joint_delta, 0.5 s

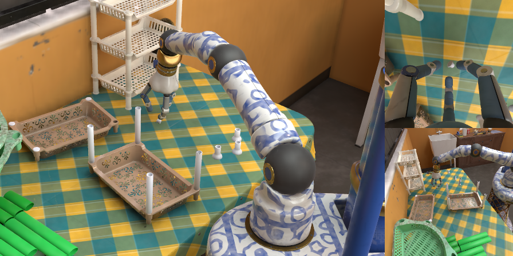R joints 74 68 6 44 -1 61 126, 293 -631 49, 12 -10 -99, -95 29 -15, 35, tips 0 -26 147, 22 13 147, -22 13 147. Torso joints 464. Camera 444 1074 1119, -13 -82 -55, -99 11 6

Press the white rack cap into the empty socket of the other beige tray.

R489545472421540541662501t500500500i500500500m500500500
